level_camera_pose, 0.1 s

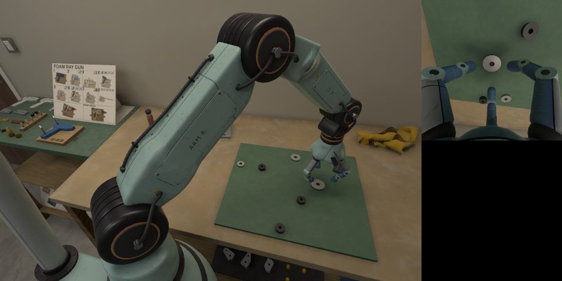R 306 600 538, 0 100 0, -82 0 57, 62, tips 0 -39 141, 34 19 142, -34 19 142. Base. Camera 664, -6 62 78, 100 9 0
R577650384500600500418500557062t500500500i500500500m500500500 B500500500

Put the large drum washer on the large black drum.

R577652384500600500418500557057t500504496i496498494m504498494
